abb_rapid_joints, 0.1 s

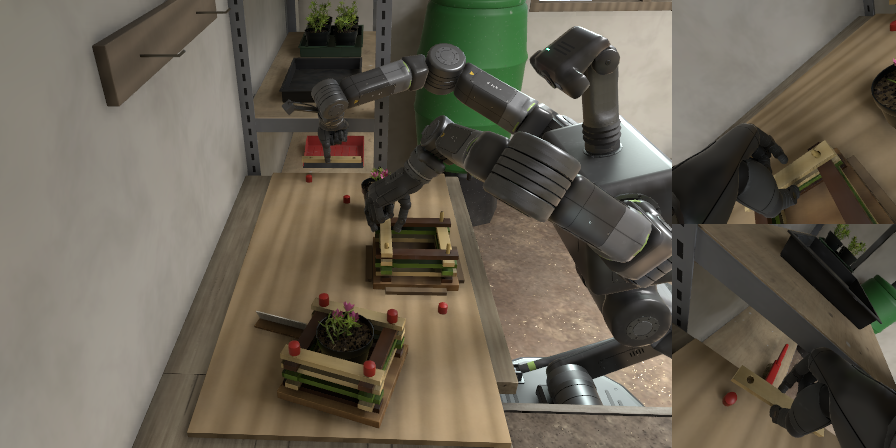R joints 134 31 -125 68 -93 99 -64, 640 -364 79, 0 0 -100, 0 -100 0, 9, tips 15 29 124, 15 60 126, 7 45 63, -10 42 56, -22 41 51. L joints 145 22 -110 114 84 -72 91, 503 27 104, 0 1 -100, -100 2 0, 19, tips 15 -24 124, 15 -71 126, 6 -44 65, -10 -42 58, -22 -41 53. Torso joints 121. Base. Camera 564 980 709, 4 -85 -53, -100 -3 -2
T_ROB_R: MoveAbsJ [133.6,31.3,-125.3,67.7,-93.2,99.4,-63.6], vmax, fine, tool0;
T_ROB_R: g_MoveTo 8.9;
T_ROB_R: Set_thumb [15.1,29.1,124.4];
T_ROB_R: Set_index [15.4,60.5,125.9];
T_ROB_R: Set_middle [6.9,45.5,62.8];
T_ROB_R: Set_ring [-9.8,42.2,56.1];
T_ROB_R: Set_little [-21.7,41.5,51.1];
T_ROB_L: MoveAbsJ [144.9,22.3,-109.9,113.9,84.1,-71.6,90.7], vmax, fine, tool0;
T_ROB_L: g_MoveTo 18.7;
T_ROB_L: Set_thumb [14.6,-23.6,124.3];
T_ROB_L: Set_index [15.3,-70.6,125.7];
T_ROB_L: Set_middle [6.3,-44.0,64.9];
T_ROB_L: Set_ring [-10.4,-42.0,58.1];
T_ROB_L: Set_little [-22.3,-41.1,52.8];
Set_torso [120.7];
Set_base [0.0,0.0,0.0];

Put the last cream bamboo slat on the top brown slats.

T_ROB_R: MoveAbsJ [138.9,32.2,-123.3,76.2,-92.6,101.3,-64.4], vmax, fine, tool0;
T_ROB_R: g_MoveTo 0.0;
T_ROB_R: Set_thumb [16.3,44.3,119.9];
T_ROB_R: Set_index [18.3,42.8,119.7];
T_ROB_R: Set_middle [6.9,45.5,62.7];
T_ROB_R: Set_ring [-10.6,43.6,55.4];
T_ROB_R: Set_little [-21.4,41.5,51.0];
T_ROB_L: MoveAbsJ [147.1,22.6,-109.2,111.5,87.4,-71.8,86.7], vmax, fine, tool0;
T_ROB_L: g_MoveTo 21.1;
T_ROB_L: Set_thumb [14.7,-21.9,124.3];
T_ROB_L: Set_index [15.4,-72.0,125.0];
T_ROB_L: Set_middle [6.3,-42.8,71.3];
T_ROB_L: Set_ring [-10.4,-42.0,62.1];
T_ROB_L: Set_little [-21.3,-40.1,55.8];
Set_torso [119.0];
Set_base [0.0,-0.1,0.0];
